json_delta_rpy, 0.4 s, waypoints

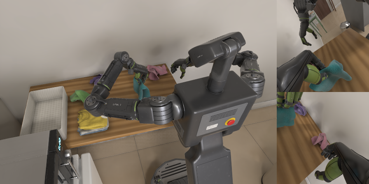R 448 -67 1019, 7 3 -100, 90 42 8, 52, tips 15 13 125, 21 80 125, 4 80 125, -12 81 122, -28 83 109. L 419 182 1047, 0 0 -100, -1 100 0, 4, tips 14 -33 125, 18 -52 126, 4 -52 126, -13 -47 122, -28 -49 110. Base. Camera -444 442 1863, 68 -19 -71, -29 -95 -3

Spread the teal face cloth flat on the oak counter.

{"right": {"thumb": {"thumb_x": 0.3, "thumb_y": -0.3, "thumb_z": 0.1}, "index": {"index_x": 0.2, "index_y": 0.7, "index_z": 0.7}, "middle": {"middle_x": 0.0, "middle_y": 0.1, "middle_z": 0.0}, "ring": {"ring_x": 0.4, "ring_y": 0.5, "ring_z": 0.0}, "little": {"little_x": 0.5, "little_y": 0.2, "little_z": 0.5}}, "left": {"position": {"x": 0.1, "y": -0.1, "z": -0.1}, "grip": 0.00, "thumb": {"thumb_x": 3.4, "thumb_y": -24.3, "thumb_z": -8.5}, "index": {"index_x": 1.6, "index_y": 13.5, "index_z": -5.3}, "middle": {"middle_x": 0.4, "middle_y": 6.5, "middle_z": -3.1}, "ring": {"ring_x": 0.1, "ring_y": 0.4, "ring_z": -0.2}, "little": {"little_x": 0.1, "little_y": 0.0, "little_z": 0.0}}, "base": {"forward": -0.1, "left": 0.0, "turn_left": 0.0}}
